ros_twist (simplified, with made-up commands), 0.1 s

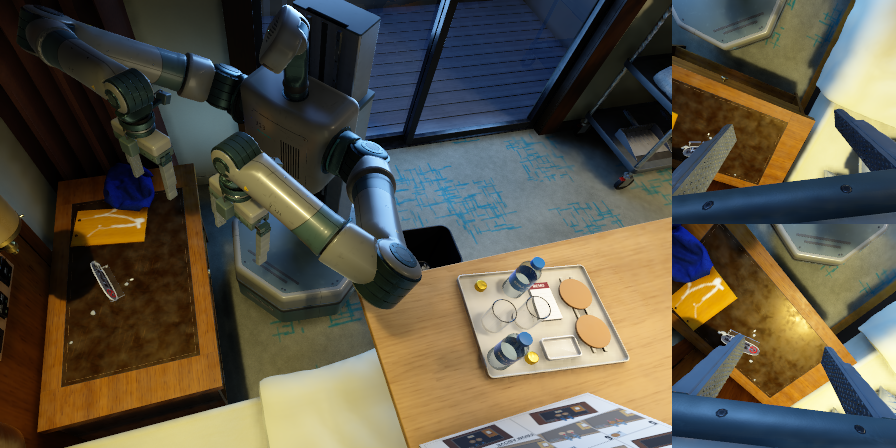R 435 -135 919, 9 0 -100, 0 100 0, 100. L 435 133 920, 8 -1 -100, 16 99 0, 128. Base. Camera 784 536 1769, -50 -25 -83, -56 83 9

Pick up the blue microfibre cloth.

right_twist: {linear: {x: -0.003, y: -0.004, z: 0.001}, angular: {x: 0.01, y: -0.02, z: 0.00}}
right_gripper: {position: 0.100}
left_twist: {linear: {x: -0.003, y: -0.004, z: 0.002}, angular: {x: 0.01, y: -0.02, z: 0.00}}
left_gripper: {position: 0.128}
cmd_vel: {linear: {x: 0.010, y: 0.034}, angular: {z: -0.25}}
